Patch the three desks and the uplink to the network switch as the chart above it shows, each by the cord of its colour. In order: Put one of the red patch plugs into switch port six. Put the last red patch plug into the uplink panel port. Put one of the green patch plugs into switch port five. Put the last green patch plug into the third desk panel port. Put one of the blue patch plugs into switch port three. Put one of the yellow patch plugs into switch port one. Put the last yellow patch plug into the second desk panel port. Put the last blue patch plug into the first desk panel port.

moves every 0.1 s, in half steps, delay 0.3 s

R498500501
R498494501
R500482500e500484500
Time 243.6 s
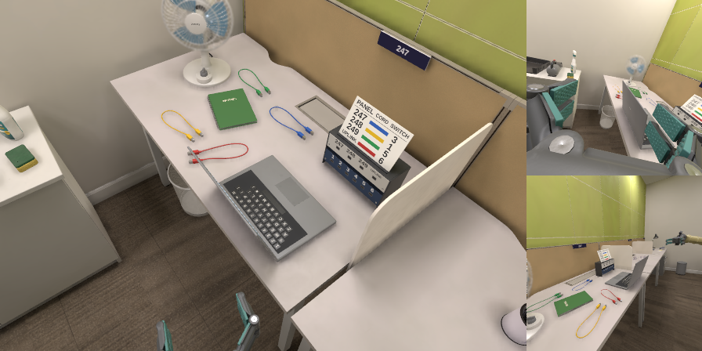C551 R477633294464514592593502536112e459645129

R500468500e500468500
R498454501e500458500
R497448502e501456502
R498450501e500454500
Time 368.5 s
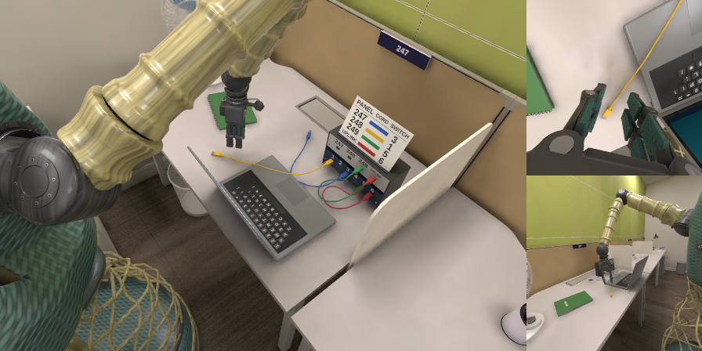C551 R477697453493600496480495402038e517538401

R493508497503502501500e493502509
Re502500499
hold
hold
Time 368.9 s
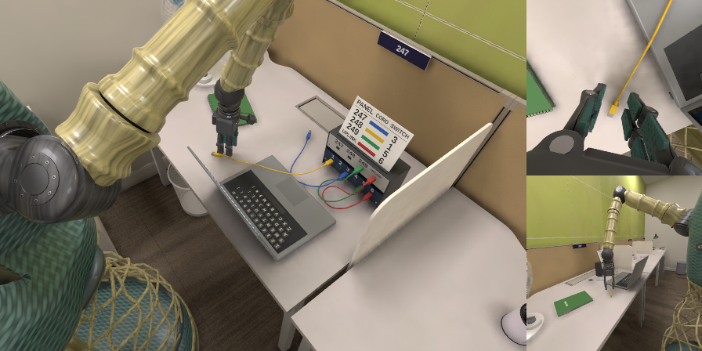C551 R473703453490599502473499404038e513538408

hold
hold
hold
hold
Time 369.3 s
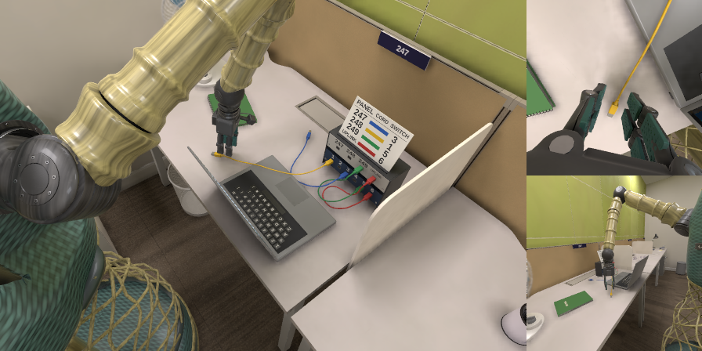C551 R473702453490599503473500404038e513538408

R498508497500504500500
R499514491500508500500
R499522487500508500500
R497526488500508500506
R499524491500506500500
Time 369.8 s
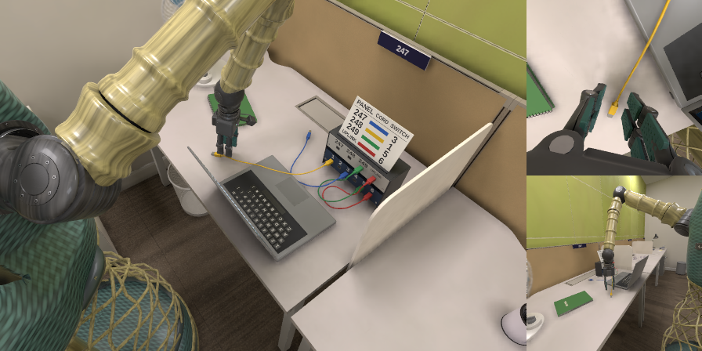C551 R473704452490599503471500404038e512538408

R500520496500504500500
R497516499
R494514501
R492512502
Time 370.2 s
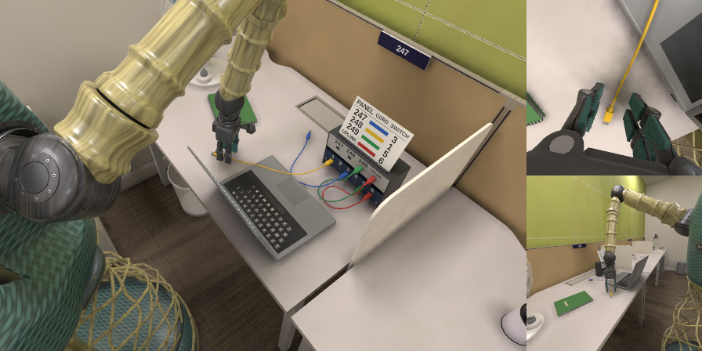C551 R473709450490599503466500406044e508539414

R492510502
R492506502
R494506501500500500490
R497508502501500502460
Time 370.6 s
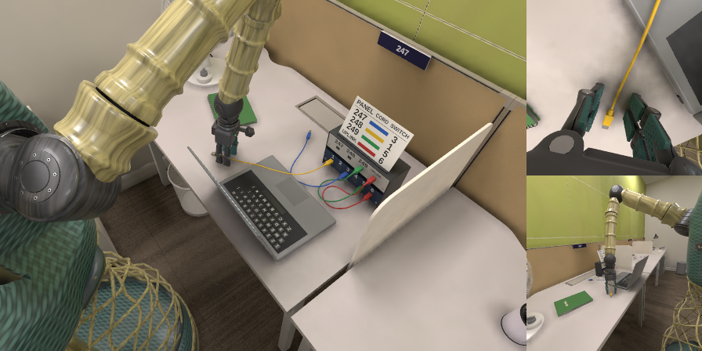C551 R471712450490599503466500406044e505541418

R497508502501500502490
R498510501501500502490
R500508500501500502492
R500508500501500502490
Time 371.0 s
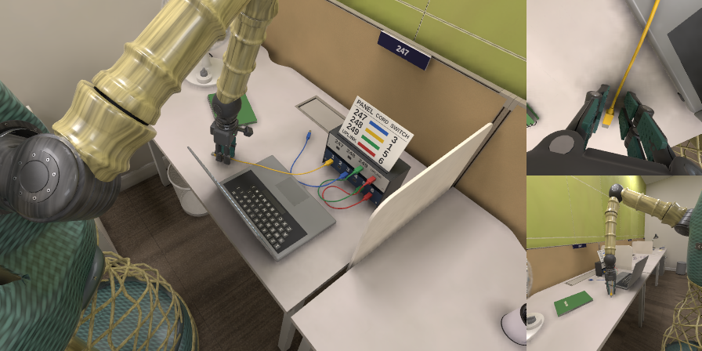C551 R471712451491600503465500406016e503541420

R500506500501500502493
R498506501501500502493
R498506501501500502493
R498506501501500502493
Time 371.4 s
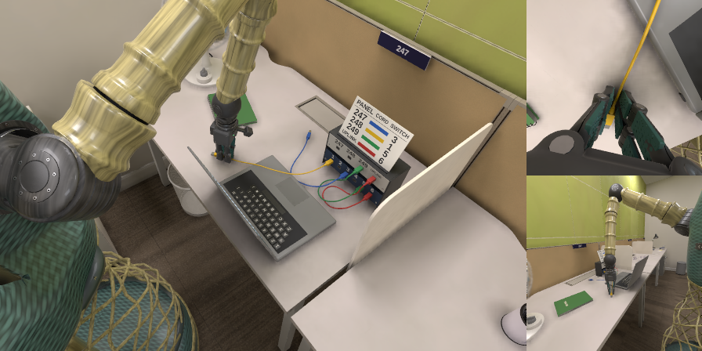C551 R471712451491600503466500406014e502541421

hold
hold
R511480498502508503500
R525452495502518503500e553474424
R547426489503530505500e572462387
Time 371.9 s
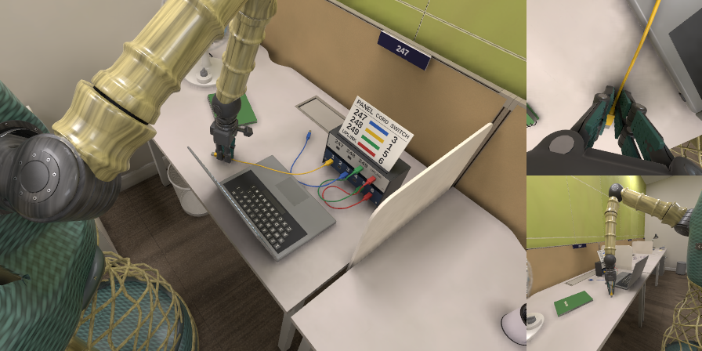C551 R471712451491600503466500406013e502540421

R564418483504544507500e575458367
R580424478506558510500e566460361
R594436474509566511500e550462368
R600448468511570510500e525458390
